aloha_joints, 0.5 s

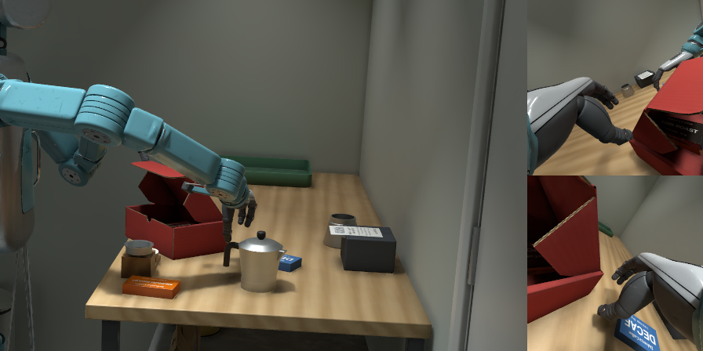R joints 103 42 -127 68 1 37 97, 606 -207 66, 4 36 -93, 57 76 32, 58, tips 15 11 124, 21 83 125, 4 83 126. L joints 43 17 -47 136 3 -92 58, 463 17 172, 36 -36 -86, -91 6 -41, 58, tips 15 -10 125, 21 -83 126, 4 -83 125. Torso joints 288. Base. Camera 297 -1983 548, 20 96 -19, 98 -19 6
[0.743, 0.296, -0.820, 2.381, 0.054, -1.602, 1.018, 0.60, 0.015, -0.010, 0.125, 0.021, -0.083, 0.126, 0.004, -0.083, 0.125, 1.802, 0.728, -2.225, 1.186, 0.010, 0.647, 1.684, 0.60, 0.015, 0.011, 0.124, 0.021, 0.083, 0.125, 0.004, 0.083, 0.126, 0.288, 0.000, 0.000, 0.000]

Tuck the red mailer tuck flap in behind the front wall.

[0.486, 0.430, -0.823, 2.379, -0.046, -1.386, 1.131, 0.61, 0.015, -0.010, 0.124, 0.021, -0.083, 0.126, 0.004, -0.083, 0.125, 1.785, 0.889, -2.220, 1.305, -0.056, 0.709, 1.752, 0.60, 0.015, 0.011, 0.124, 0.021, 0.084, 0.125, 0.004, 0.083, 0.125, 0.287, 0.000, 0.000, 0.000]
